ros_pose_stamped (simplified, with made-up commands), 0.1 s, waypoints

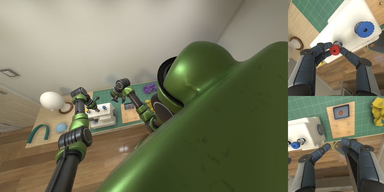R 495 -241 1092, 0 0 -100, -70 -72 0, 27, tips 0 -22 145, 12 22 147, -12 22 146. L 638 -63 1041, 24 1 -97, -97 -6 -24, 17, tips 0 18 144, 12 -17 146, -12 -16 146. Base. Camera 76 -56 1832, 33 -41 -85, -78 -62 0
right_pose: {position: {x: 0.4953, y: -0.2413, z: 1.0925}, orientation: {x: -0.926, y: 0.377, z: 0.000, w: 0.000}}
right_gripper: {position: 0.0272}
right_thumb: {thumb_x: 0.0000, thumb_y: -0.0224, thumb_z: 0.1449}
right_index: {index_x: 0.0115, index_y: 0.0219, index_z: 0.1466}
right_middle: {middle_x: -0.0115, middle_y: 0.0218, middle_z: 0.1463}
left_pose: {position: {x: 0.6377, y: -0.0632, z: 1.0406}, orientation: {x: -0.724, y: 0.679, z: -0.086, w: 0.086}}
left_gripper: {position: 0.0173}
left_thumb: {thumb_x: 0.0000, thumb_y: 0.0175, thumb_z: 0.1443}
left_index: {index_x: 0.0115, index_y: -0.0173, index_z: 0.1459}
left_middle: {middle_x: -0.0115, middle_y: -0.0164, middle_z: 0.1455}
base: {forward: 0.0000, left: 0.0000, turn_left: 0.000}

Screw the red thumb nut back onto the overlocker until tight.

right_pose: {position: {x: 0.4958, y: -0.2418, z: 1.0925}, orientation: {x: -0.926, y: 0.377, z: 0.000, w: 0.001}}
right_gripper: {position: 0.0273}
right_thumb: {thumb_x: 0.0000, thumb_y: -0.0225, thumb_z: 0.1448}
right_index: {index_x: 0.0115, index_y: 0.0220, index_z: 0.1465}
right_middle: {middle_x: -0.0115, middle_y: 0.0219, middle_z: 0.1462}
left_pose: {position: {x: 0.6386, y: -0.0616, z: 1.0413}, orientation: {x: -0.407, y: 0.905, z: -0.112, w: 0.049}}
left_gripper: {position: 0.0030}
left_thumb: {thumb_x: 0.0000, thumb_y: -0.0035, thumb_z: 0.1351}
left_index: {index_x: 0.0115, index_y: -0.0029, index_z: 0.1400}
left_middle: {middle_x: -0.0115, middle_y: -0.0018, middle_z: 0.1398}
base: {forward: 0.0000, left: -0.0004, turn_left: 0.000}
